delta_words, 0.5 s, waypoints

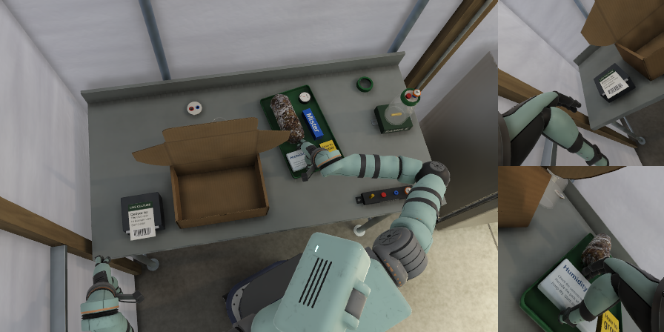R 237 1252 494, 0 100 0, -36 0 93, 64, tips 13 2 105, 18 79 106, 3 79 105. L -321 1083 83, 0 100 0, 47 0 -88, 81, tips 13 10 103, 18 -89 104, 3 -89 105. Base. Camera 1283, 3 94 35, 100 -4 0

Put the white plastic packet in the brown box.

R left 45 up 84 near 68 cw 3 close 17t500509500i500492500m500494500 L right 0 B500500500
